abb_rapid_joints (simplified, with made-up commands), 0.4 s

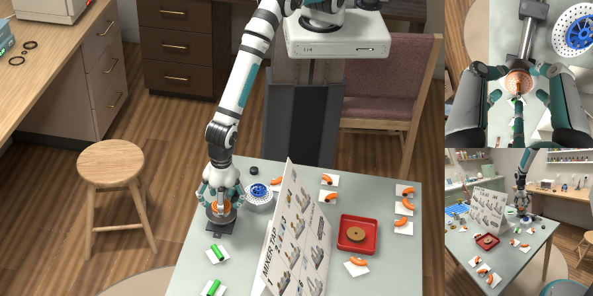R joints 32 63 76 1 42 -65, 581 -320 96, 0 0 -100, 84 54 0, 69, tips 0 -43 147, 41 -13 147, 25 35 146, -25 34 146, -40 -13 147. Torso joints 868. Base. Camera 1908 -345 1419, -76 2 -65, 2 100 0
MoveAbsJ [32.5,62.5,76.1,0.5,42.2,-65.4], v10, fine, tool0;
g_MoveTo 69.0;
Set_thumb [0.0,-42.6,146.7];
Set_index [41.0,-13.0,147.1];
Set_middle [25.1,34.7,146.4];
Set_ring [-24.8,34.1,146.4];
Set_little [-40.3,-13.1,146.6];
Set_torso [868.2];
Set_base [0.0,0.0,0.0];

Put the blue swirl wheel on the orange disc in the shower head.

MoveAbsJ [31.8,53.7,83.3,0.5,43.8,-64.7], v200, fine, tool0;
g_MoveTo 67.6;
Set_thumb [0.0,-41.3,146.8];
Set_index [39.1,-12.6,146.1];
Set_middle [24.4,34.0,146.4];
Set_ring [-24.4,33.8,146.4];
Set_little [-39.7,-12.9,146.6];
Set_base [-0.2,0.0,0.0];
